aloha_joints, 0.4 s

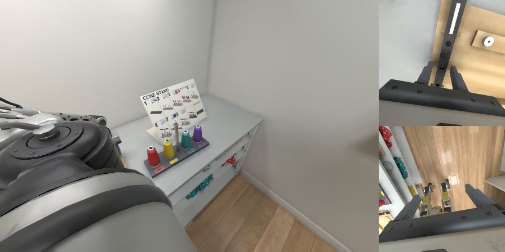R joints 125 42 -98 108 -60 97 -114, 374 -152 392, 0 0 -100, 0 -100 0, 110. L joints 88 122 -126 86 95 -52 -130, 75 640 32, 0 0 -100, -100 4 0, 42. Torso joints 448. Base. Head 49 38. Camera 96 66 553, 51 60 -62, 76 -65 0
[1.529, 2.125, -2.198, 1.496, 1.660, -0.913, -2.274, 0.38, 2.185, 0.729, -1.706, 1.886, -1.050, 1.695, -1.983, 1.00, 0.448, 0.000, 0.000, 0.000, 0.863, 0.663]

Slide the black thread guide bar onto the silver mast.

[1.523, 2.129, -2.186, 1.502, 1.659, -0.919, -2.273, 0.00, 2.185, 0.729, -1.706, 1.886, -1.050, 1.695, -1.983, 1.00, 0.448, 0.000, 0.000, 0.000, 0.863, 0.663]
